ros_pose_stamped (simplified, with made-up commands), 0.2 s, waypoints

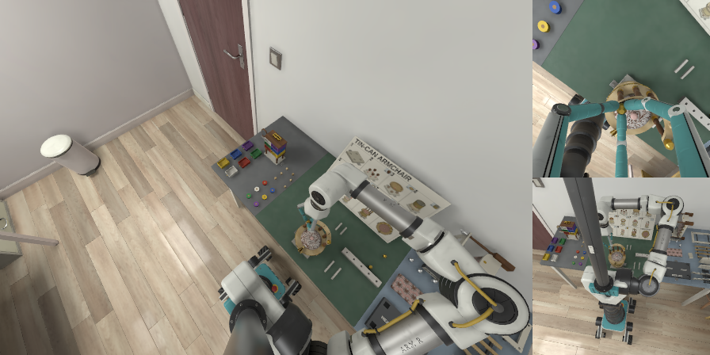R 367 68 999, -2 -4 -100, 17 -98 4, 10, tips 0 -10 199, 9 6 199, -11 7 198. Base. Camera 115 42 1772, 30 33 -89, 74 -68 0
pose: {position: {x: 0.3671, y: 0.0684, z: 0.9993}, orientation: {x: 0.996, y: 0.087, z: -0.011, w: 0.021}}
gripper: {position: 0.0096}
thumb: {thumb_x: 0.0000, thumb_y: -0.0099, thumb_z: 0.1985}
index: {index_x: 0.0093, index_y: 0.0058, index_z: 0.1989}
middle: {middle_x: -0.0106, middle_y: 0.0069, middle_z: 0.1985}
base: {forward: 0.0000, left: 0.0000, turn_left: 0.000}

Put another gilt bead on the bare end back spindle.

pose: {position: {x: 0.3671, y: 0.0687, z: 0.9992}, orientation: {x: 0.996, y: 0.087, z: -0.011, w: 0.021}}
gripper: {position: 0.0139}
thumb: {thumb_x: 0.0000, thumb_y: -0.0130, thumb_z: 0.1987}
index: {index_x: 0.0108, index_y: 0.0070, index_z: 0.1989}
middle: {middle_x: -0.0120, middle_y: 0.0079, middle_z: 0.1986}
base: {forward: -0.0001, left: 0.0002, turn_left: 0.000}
